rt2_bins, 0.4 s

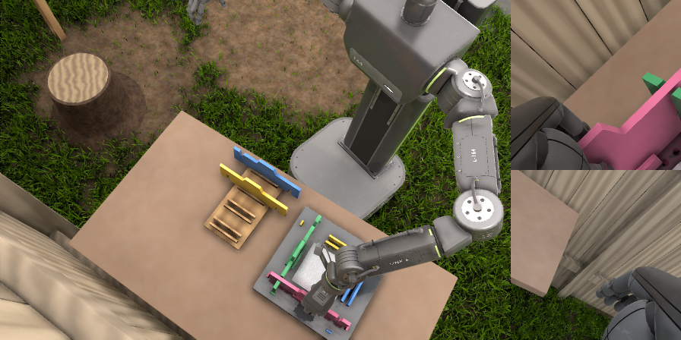R 353 -445 289, 0 0 -100, 100 0 0, 81, tips 13 -10 103, 18 89 104, 3 90 105, -11 90 102, -24 88 86. L 634 326 78, 0 -6 -100, -98 -19 2, 5, tips 13 -29 105, 17 -47 107, 3 -46 105, -11 -44 102, -23 -43 91. Base. Camera 826 333 1249, -25 -30 -92, -77 63 0

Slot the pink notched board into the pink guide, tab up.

0 128 128 128 128 128 128 0 128 128 128 128 128 128 128 128 128 128 128 128 128 128 128 128 128 129 128 128 128 221 128 136 130 128 121 129 128 125 128 128 124 128 128 125 128 128 128 128
